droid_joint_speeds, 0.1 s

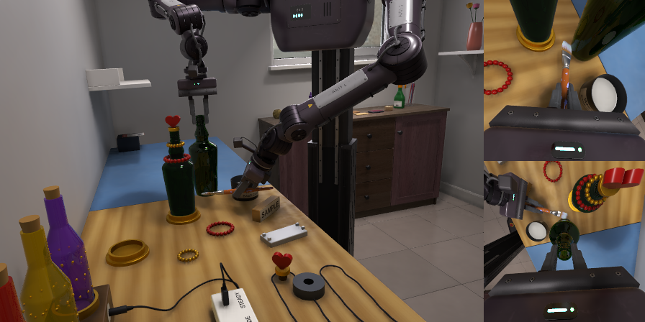R joints 100 75 -119 129 -73 -10 -73, 330 -289 267, 0 0 -100, 58 -82 0, 26. L joints 44 10 -101 72 -23 -10 -118, 341 -168 55, 1 -63 -78, -94 -27 21, 10. Torso joints 929. Base. Camera 1203 327 429, -84 -47 -27, -47 88 -6

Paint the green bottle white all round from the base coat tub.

[-0.01, 0.01, 0.00, 0.03, 0.01, -0.01, -0.10, 1.00, 0.08, 0.11, 0.05, 0.27, -0.10, -0.12, 0.09, 1.00, 0.000, 0.000, 0.000, 0.00]
